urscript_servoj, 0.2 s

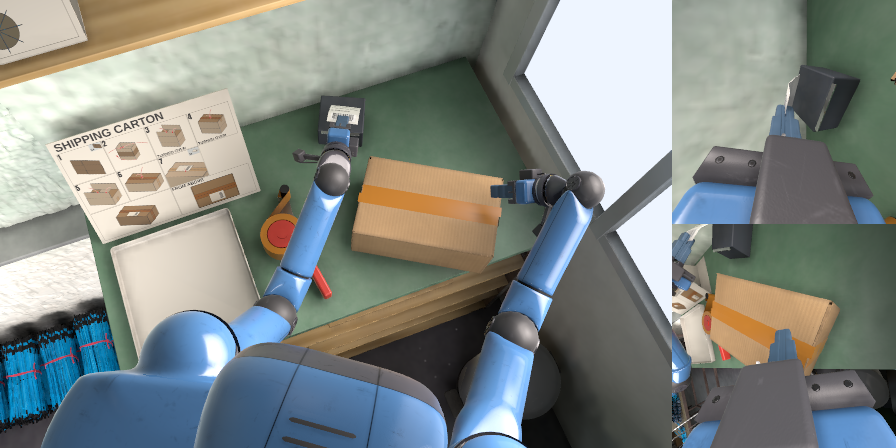R joints 6 47 66 41 -105 -26, 700 -144 195, 12 62 -77, 58 -68 -45, 0. L joints -2 21 91 -20 -49 -70, 752 255 170, 88 23 -41, -39 -10 -91, 0. Torso joints 616. Base. Camera 40 -16 1416, 34 14 -93, 37 -93 0
servoj([0.1125, 0.8148, 1.1556, 0.7099, -1.8253, -0.4607]) # right
rq_move(255) # right
servoj([-0.0274, 0.3748, 1.5804, -0.3506, -0.8509, -1.2170]) # left
rq_move(254) # left
set_torso([0.616])
set_base([0.000, 0.000, 0.0000])

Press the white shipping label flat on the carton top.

servoj([0.0845, 0.8397, 1.1348, 0.6661, -1.8405, -0.3927]) # right
servoj([-0.0027, 0.3762, 1.6542, -0.0810, -0.9012, -1.4779]) # left
rq_move(255) # left
set_base([0.000, 0.000, -0.0006])
